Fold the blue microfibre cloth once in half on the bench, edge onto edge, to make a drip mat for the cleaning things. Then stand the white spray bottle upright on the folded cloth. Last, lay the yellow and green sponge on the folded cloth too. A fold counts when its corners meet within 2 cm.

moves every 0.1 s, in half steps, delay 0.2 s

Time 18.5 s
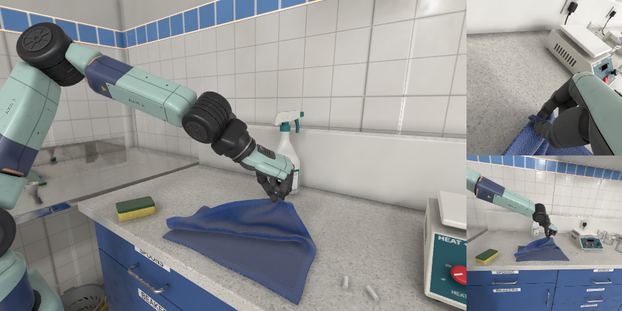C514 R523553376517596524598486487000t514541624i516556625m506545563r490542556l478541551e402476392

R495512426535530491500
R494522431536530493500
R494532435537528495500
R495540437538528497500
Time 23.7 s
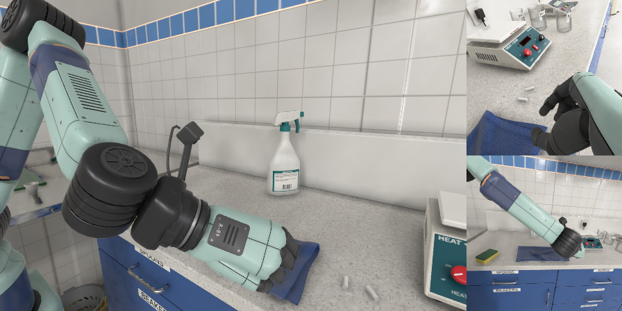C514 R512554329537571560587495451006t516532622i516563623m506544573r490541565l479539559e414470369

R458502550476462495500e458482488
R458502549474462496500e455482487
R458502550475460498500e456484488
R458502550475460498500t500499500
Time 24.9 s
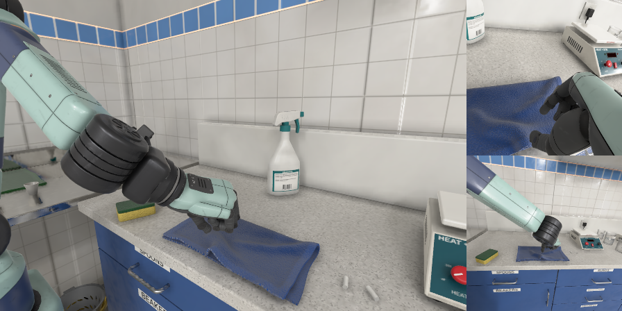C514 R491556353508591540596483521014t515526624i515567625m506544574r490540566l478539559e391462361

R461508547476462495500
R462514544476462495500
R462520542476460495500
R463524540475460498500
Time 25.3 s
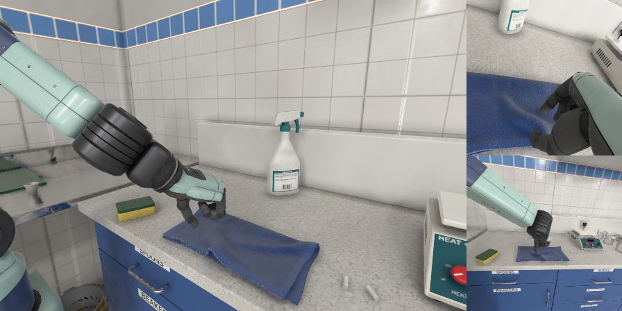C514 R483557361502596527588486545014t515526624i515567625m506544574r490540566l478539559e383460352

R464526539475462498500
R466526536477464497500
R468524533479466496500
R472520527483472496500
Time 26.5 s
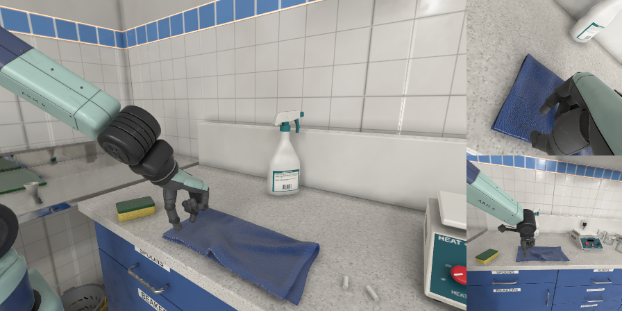C514 R472565373500600500561500579014t515526624i515567625m506544574r490540566l478539559e379460345

R516520487
R526528480
R535528474
R538522473
R538514473
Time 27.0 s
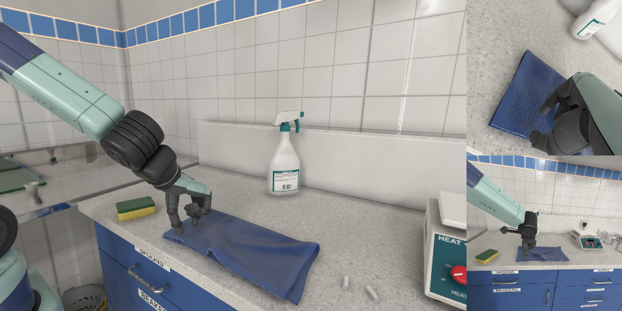C514 R474568371500600500561500579014t515526624i515567625m506544574r490540566l478539559e383461356

R537506474
R535502474
R535500474
R535500474e545514518
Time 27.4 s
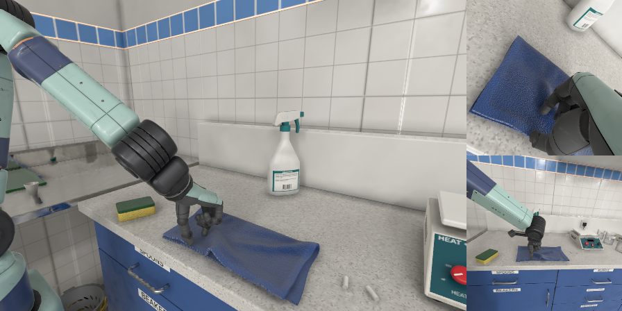C514 R480571367500600500561500579014t515526624i515567625m506544574r490540566l478539559e393464368

R535500474e545514513
R534500472
R535500474
R537500474
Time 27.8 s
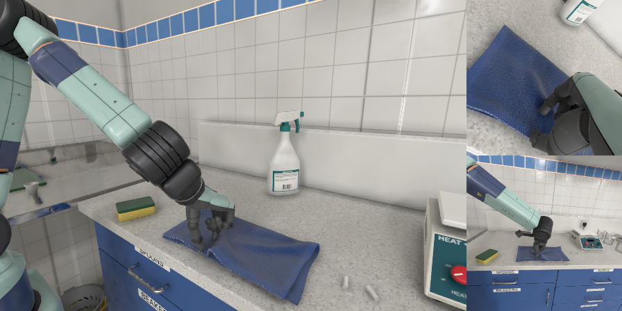C514 R486571362500600500561500579014t515526624i515567625m506544574r490540566l478539559e400466372

R535500474
R531502476
R524500481
hold
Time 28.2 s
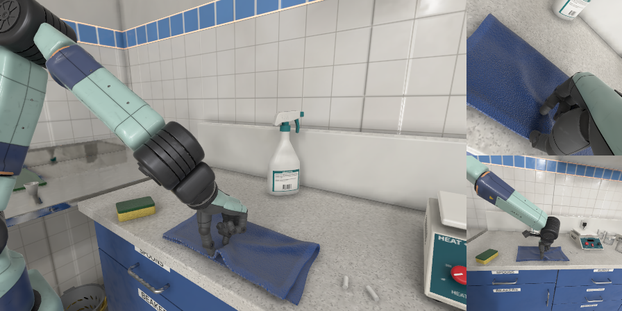C514 R492571358500600500561500579014t515526624i515567625m506544574r490540566l478539559e408469374

R507500495
hold
hold
hold
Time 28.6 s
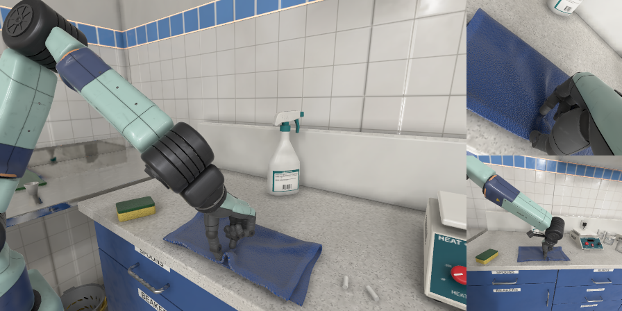C514 R495571355500600500561500579014t515526624i515567625m506544574r490540566l478539559e412471375

R497480503
R493462505t500494500i500506500
R493452505500508500500t500482500i500518500
R494458501500518500500t500473500i500527500
R498472496500530500500
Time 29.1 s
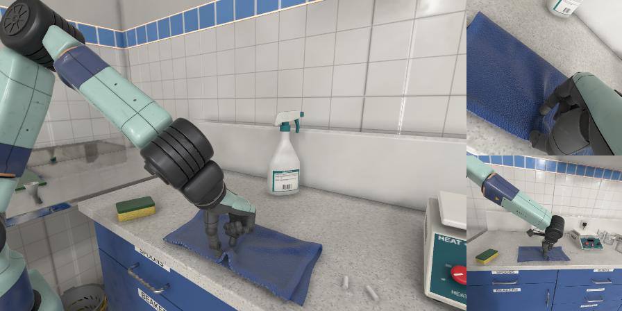C514 R495568356500600500561500579016t515525624i515568625m506544574r490540566l478539559e410470374

R503486492500538500500
R506494489500542500500e468492501
R508498488500544500500e470494502
R506500489500544500500
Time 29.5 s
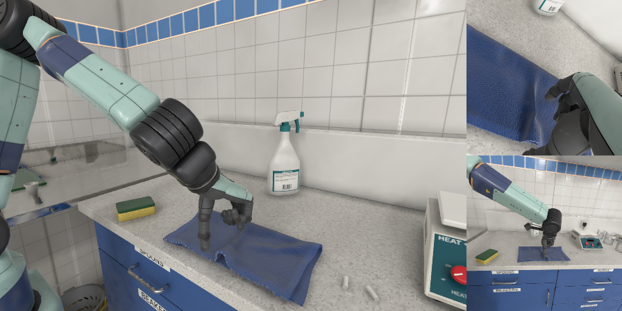C514 R494563355500600500571500570055t515499625i515595625m506544574r490540566l478539559e402467374

R506500489500544500500
R508500488500546500500
R507500486500546500500
R508500488500546500500
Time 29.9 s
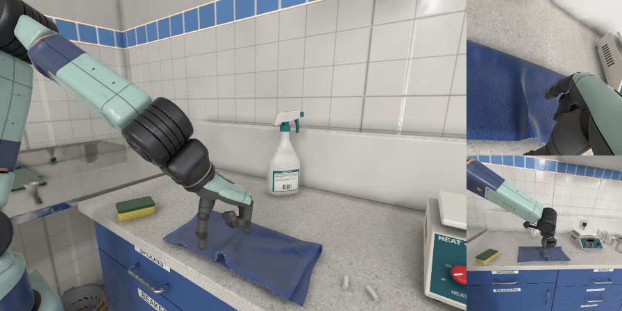C514 R495562353500600500587500549056t515498624i515595625m506544574r490540566l478539559e398466375

R506500489500544500500
R506500489500544500500
R508500488498546501500
R508500488498546501500
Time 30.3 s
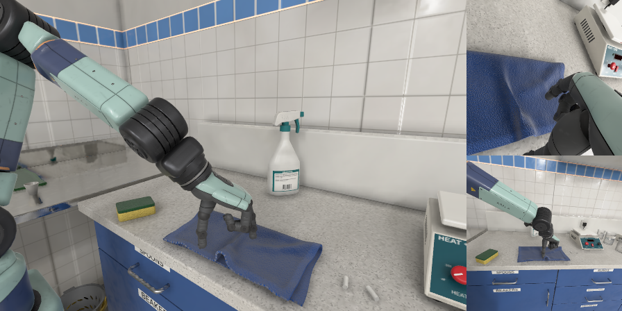C514 R496562351500600501597500525056t515498624i515595625m506544574r490540566l478539559e395468380

R508500488499546498500
R508500488499544498500
R506500489499544498500
R508500488500544500500
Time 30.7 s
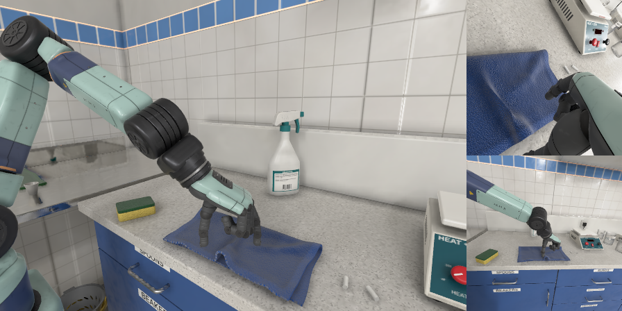C514 R498562349500600500600500498056t515498624i515595625m506544574r490540566l478539559e395474392

R506500489500546500500e519574585
R508500488500546500500
R506500489498546501500
R507500486498544501500
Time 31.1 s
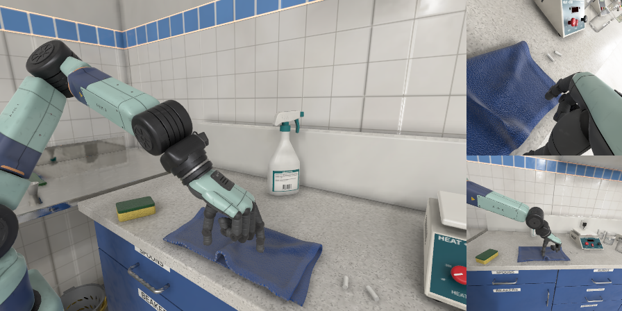C514 R499562347500600500596500472056t515498624i515595625m506544574r490540566l478539559e397483405

R506500489500540500500
R505500491500532500500
R504500494500524500500
R503500497500514500500
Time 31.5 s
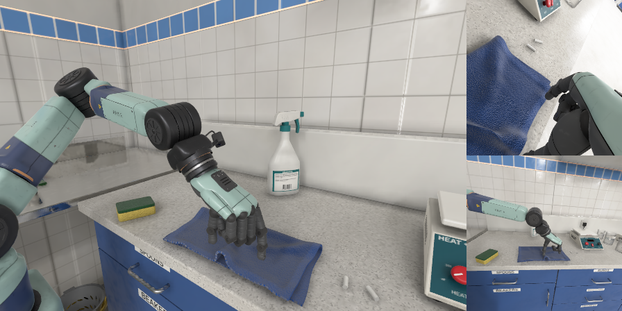C514 R500562345500600500586500449056t515498624i515595625m506544574r490540566l478539559e401496417

hold
hold
hold
R501504502
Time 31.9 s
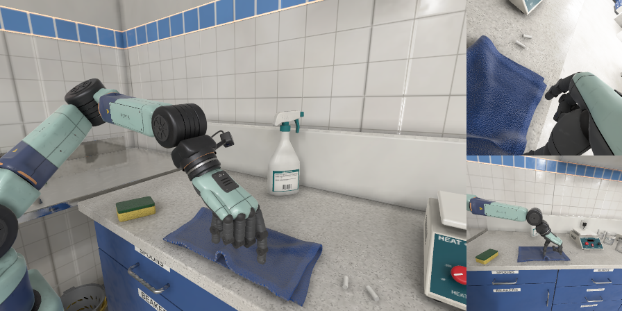C514 R500562344500600500580500440056t515498624i515595625m506544574r490540566l478539559e404501420

R494522511
R490544522499500498500
R488554523
R492550517
hold
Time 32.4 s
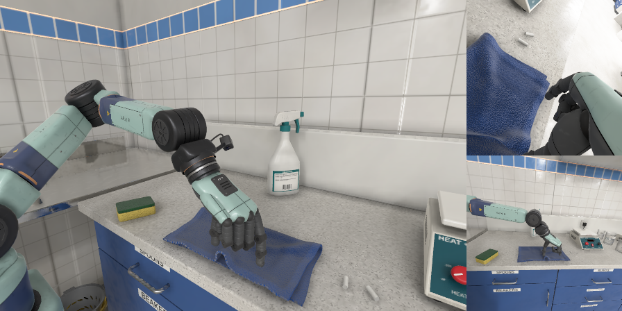C514 R500565346500600500580500440056t515498624i515595625m506544574r490540566l478539559e403502421

R499514503
hold
hold
R500502500
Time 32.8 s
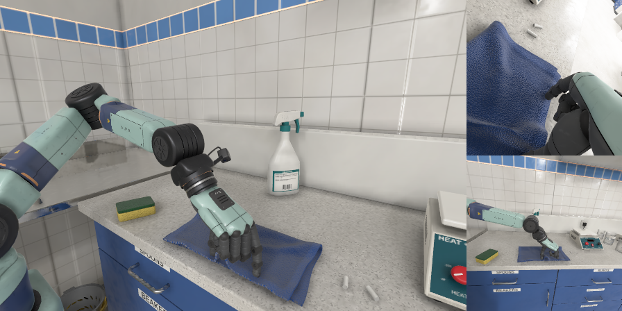C514 R499572348501600500580499440056t515498624i515595625m506544574r490540566l478539559e402504422

R500504500
hold
hold
hold
hold
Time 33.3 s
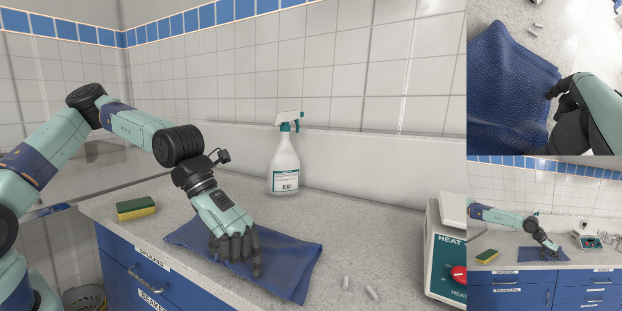C514 R499572348501600500580499440056t515498624i515595625m506544574r490540566l478539559e402504422

R500502500t501500500
R500504500
R499506498
hold
R500504500
R500504500t500501500
hold
